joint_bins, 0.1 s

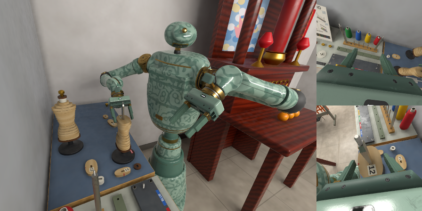R joints 54 49 -64 132 84 -66 19, 371 -53 1053, 21 68 -70, 96 -29 0, 82. L joints 84 91 -60 130 100 -70 48, 452 351 1238, 73 -21 -65, -26 -96 1, 67. Torso joints 404. Base. Camera 806 567 1485, -68 -60 -42, -69 72 8

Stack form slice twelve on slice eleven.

128 128 128 128 128 128 128 191 128 128 128 128 128 128 128 155 128 128 128 128
